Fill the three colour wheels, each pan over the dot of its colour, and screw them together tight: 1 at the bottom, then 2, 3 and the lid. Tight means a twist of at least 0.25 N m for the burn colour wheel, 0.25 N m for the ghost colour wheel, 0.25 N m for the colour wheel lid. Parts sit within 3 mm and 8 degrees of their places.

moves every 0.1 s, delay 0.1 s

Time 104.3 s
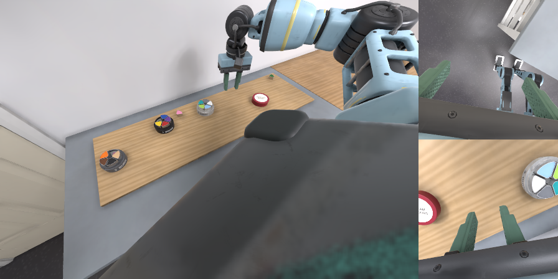C555 R531587379499600500402500479035e595530340 L408566213500600500569500572110e406507136 E454554

R560501522
R560501522
R560500522
R559500522
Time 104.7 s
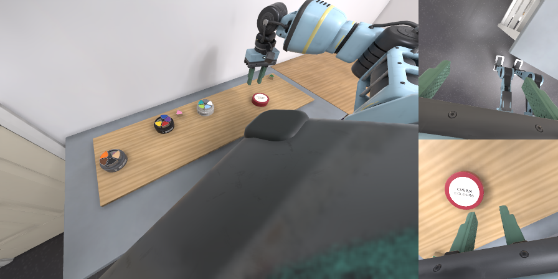C555 R557587389499600500402499479035e609537333 L408566213500600500569500572110e406507136 E454554

R559500522
R560500522500501499500
R560500521
R557500521
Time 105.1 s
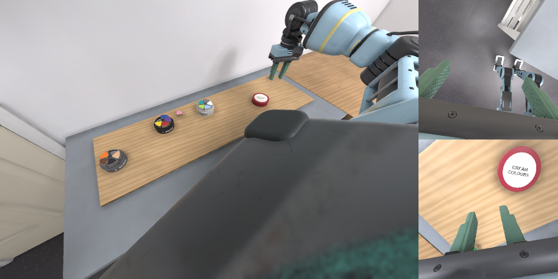C555 R583587398500600500402500479035e615540329 L408566213500600500569500572110e406507136 E454554

R551500519
R542499516
R528499512
R516499508
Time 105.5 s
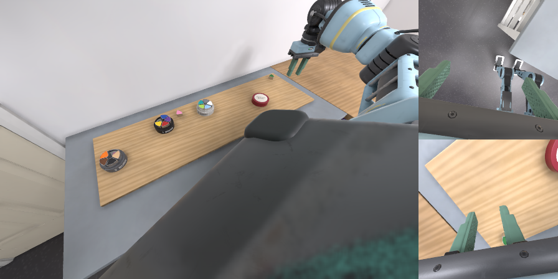C555 R604587405500600500402500479035e614539329 L408566213500600500569500572110e406507136 E454554

R506500504
R501500501
hold
hold
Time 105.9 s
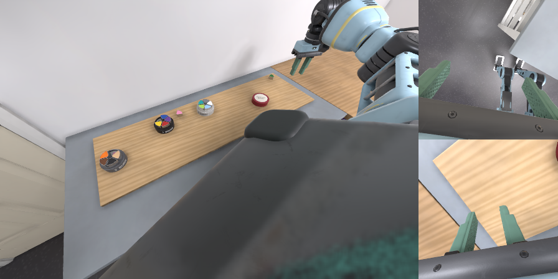C555 R607587407500600500402500479035e613539330 L408566213500600500569500572110e406507136 E454554

B504499500
B515496500
B531492500
R498502504 B543489500
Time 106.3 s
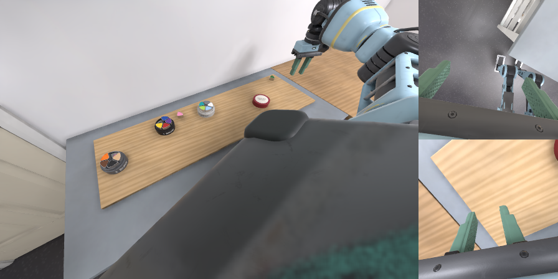C554 R606587407500600501402500479035e613539330 L408565213500600500569500572110e406507136 E454554

B547488500
B543489500
B531492500
B515496500
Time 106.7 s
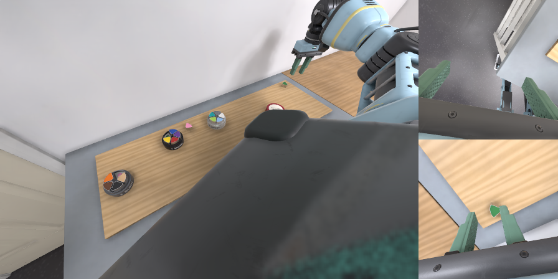C555 R607587407500600500402500479035e614538328 L409566213500600500569500572110e407507134 E454554

hold
hold
hold
hold
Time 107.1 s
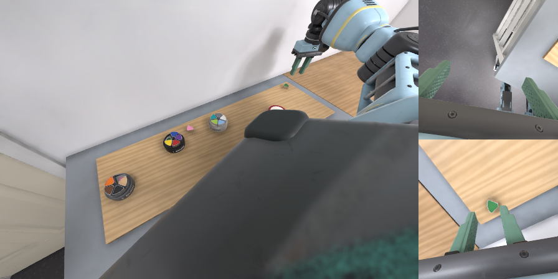C555 R607587407500600500402500479035e612539331 L408566213500600500569500572110e406507137 E454554

hold
hold
hold
R498510504
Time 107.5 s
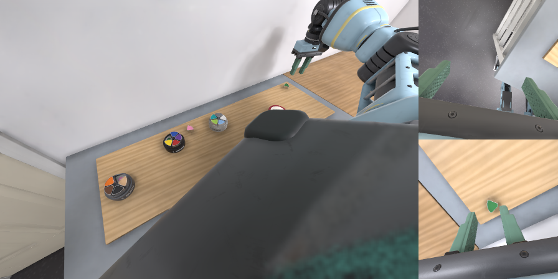C555 R607587407500600500402500479035e613539330 L408566213500600500569500572110e406507136 E454554

R496521508
R496525509500501500500
R497522508
R498513505
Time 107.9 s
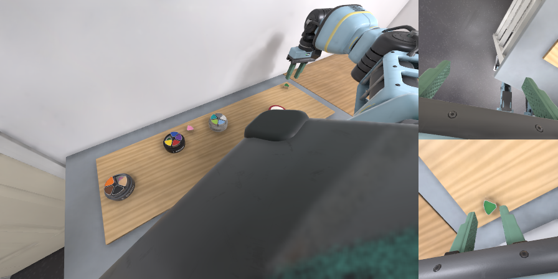C555 R605595410500600500402500480035e610539333 L408566213500600500569500572110e406507136 E454554

R499505502
hold
hold
R500506501
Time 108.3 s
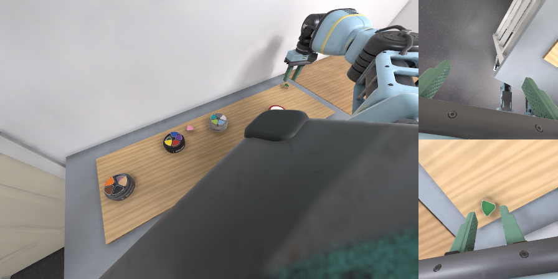C555 R605598411500600500402500480035e608539334 L408566213500600500569500572110e406507136 E454554

R499513501501500501500
R499515501
R500514500
R500510501
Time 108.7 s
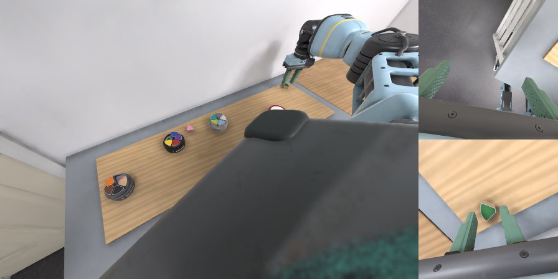C555 R604603411499600501402499480035e607539334 L408566213500600500569500572110e406507136 E454554

R500506500
hold
R500501500
hold
R500500500500500500485
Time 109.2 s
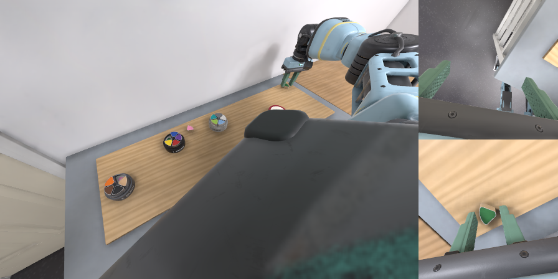C555 R604605411499600501402499480035e607540335 L408566213500600500569500572110e406507136 E454554

hold
R500500500
hold
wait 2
R500485500
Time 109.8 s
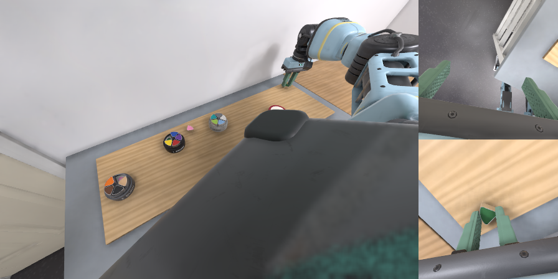C555 R604605411499600501402499480023e607540335 L408566213500600500569500572110e406507136 E454554

R499470500
R495462497500497500500
R489462492499494500500
R478475486499488500500
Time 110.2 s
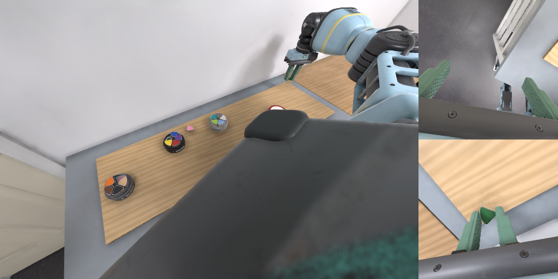C555 R603595411499600501402499478023e608538333 L408566213500600500569500572110e406507136 E454554

R467491479500482500500
R457499473500477500500
R451501468499473500500
R447501466499471500500
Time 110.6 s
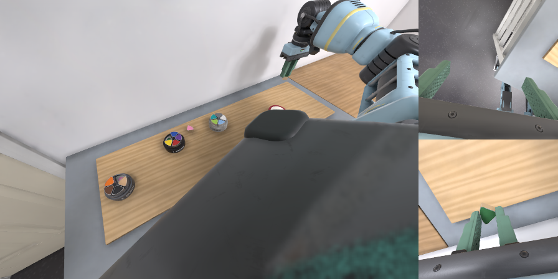C555 R590588402499600501411500455023e614540329 L408566213500600500569500572110e406507136 E454554

R446501465499471501500
R446501465499470501500
R446501465498470501500
R445501465498470500500
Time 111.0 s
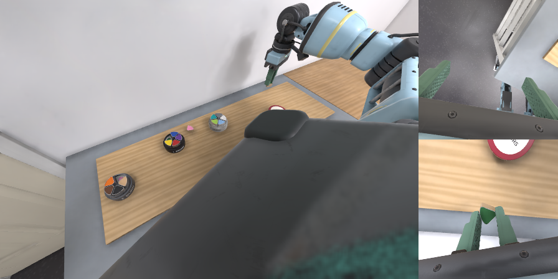C555 R565588386500600501443501418023e615540328 L408566213500600500569500572110e406507136 E454554

R445501465499471500500
R445501465499471501500
R446501465499471501500e478490516 Le500500501
R446500466499471500500e473486518
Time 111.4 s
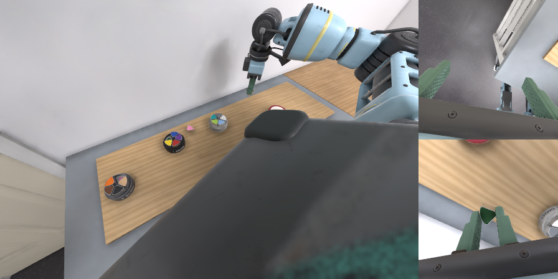C555 R544588372500600500478500402023e610538332 L408566213500600500569500572110e406507136 E454554

R445499465500470500500e467485519
R446501464499470500500e464487519
R446500465499470501500e459487518
R446500466499471501500e454488517
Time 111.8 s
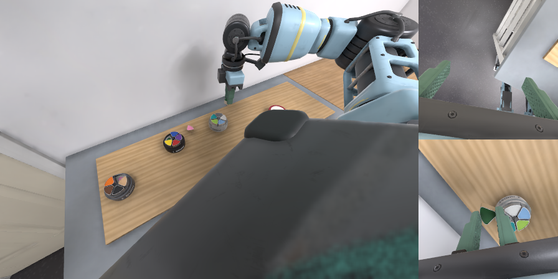C555 R521588357501600500522500403023e596532340 L409565213500600500569500572110e406507136 E454554

R447500466500471500500e450489515
R447500466500471500500e446488511
R447501466500471501500e444489507
R447502466499471501500
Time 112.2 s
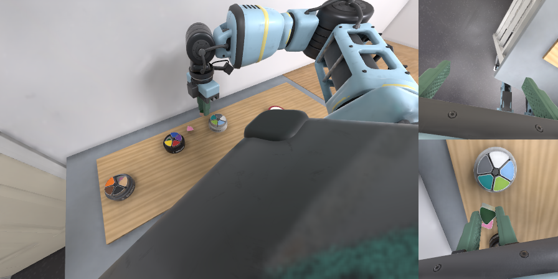C555 R498588342501600500562500422023e574527347 L408566213500600500569500572110e406507136 E454554

R448501467499472501500
R455505471500476500500
R463506476500480501500
R474506483500486501500
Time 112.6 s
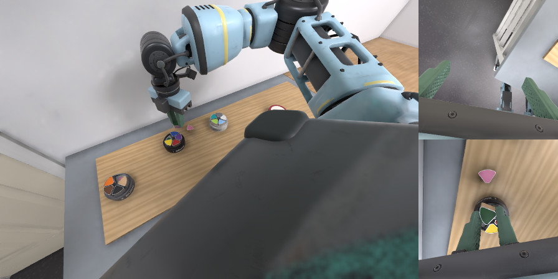C555 R476589328501600500588499453023e550525347 L409565213500600500569500572110e406507136 E454554

R485504490500491501500e482498496
R493502496e493497498
hold
hold
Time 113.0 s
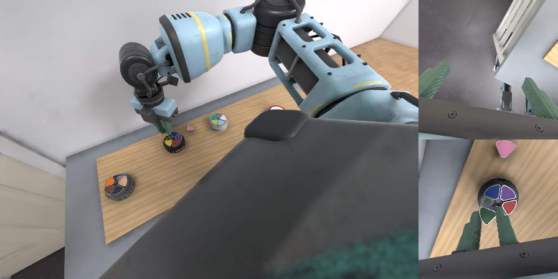C555 R468591323500600500595500467023e541525346 L408566213500600500569500572110e406507136 E454554

hold
R501505501
R501510501
R501513501
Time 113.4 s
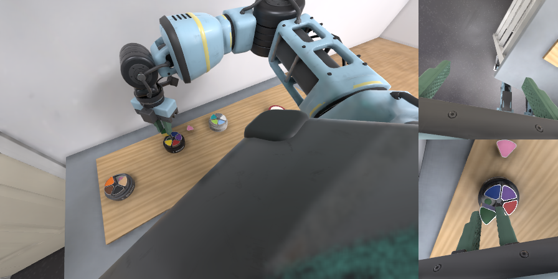C555 R468592323500600500594500467023e541526346 L408566213500600500569500572110e406507136 E454554

R501513500
R500511500
R500508500
R500505500
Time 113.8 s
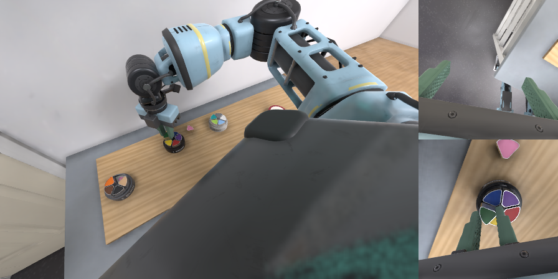C555 R469597323500600500594500467023e541529346 L408566213500600500569500572110e406507136 E454554

R500504500
hold
hold
hold
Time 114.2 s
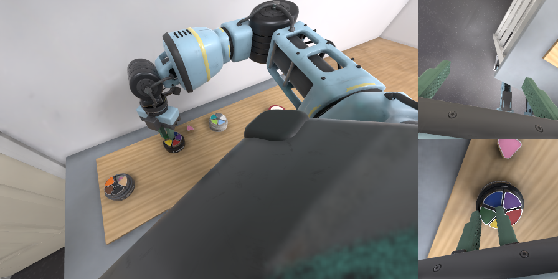C555 R468599323500600500594500467023e541530346 L408566213500600500569500572110e406507136 E454554

R500500500500501500505
hold
hold
hold
hold
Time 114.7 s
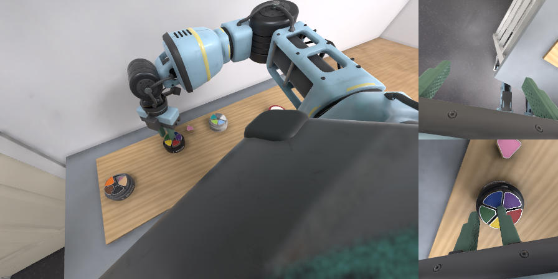C555 R468599323500600500594500466028e541530346 L408566213500600500569500572110e406507136 E454554

hold
R500496500
R501491500500498500507
R503487503500493500500
R507487506500485500500
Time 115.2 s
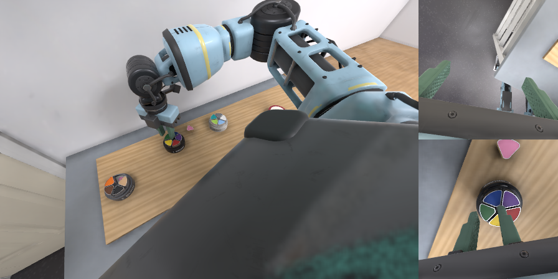C555 R469597323500600500595500469035e541529346 L408566213500600500569500572110e406507136 E454554

R513492511499473500500
R519498516499463500500
R522502518500457500500e524503505
R522504518500455500500e523502503
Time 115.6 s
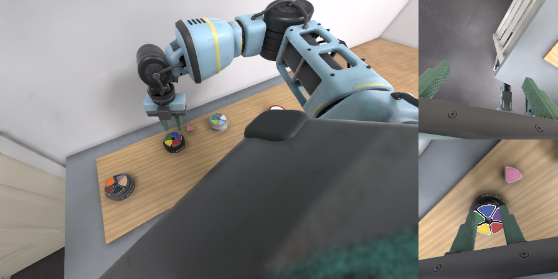C555 R475594329499600500599501513035e548529347 L408566213500600500569500572110e406507136 E454554

R521507518500456499500e522504502
R520509517500459499500e522505502
R515508513500468500500
R510506509500479500500
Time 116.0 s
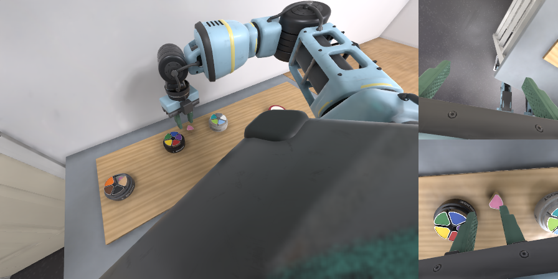C555 R484596336500600500573500569035e558530348 L409565213500600500569500572110e406507136 E454554

R505503504500490499500
R501501501500497499500
hold
hold
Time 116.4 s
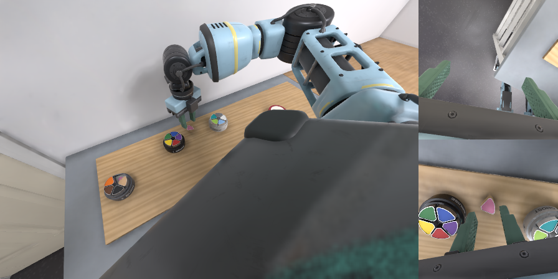C555 R486598338501600500563500578035e561531348 L409565213500600500569500572110e406507136 E454554

R500506500500502501500
R500513500500503502500
R501515500
R500513499
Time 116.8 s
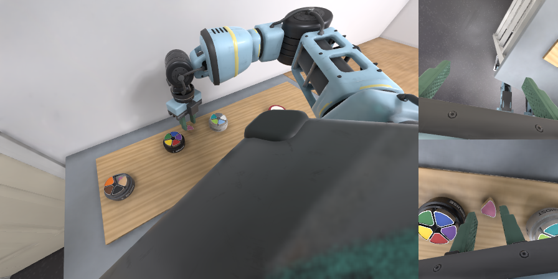C555 R486601338499600500565501576035e561533349 L409565213500600500569500572110e406507136 E454554

R500509499
R500506500
R500503501
hold
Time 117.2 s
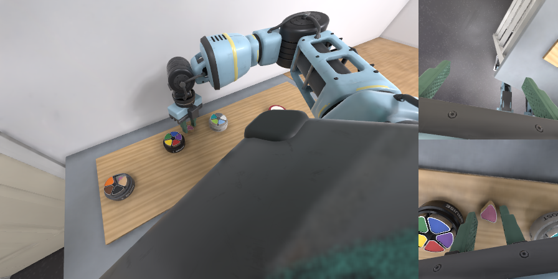C555 R486605337499600500565501576035e561535349 L409565213500600500569500572110e406507136 E454554

hold
R500500499500501500485
hold
hold
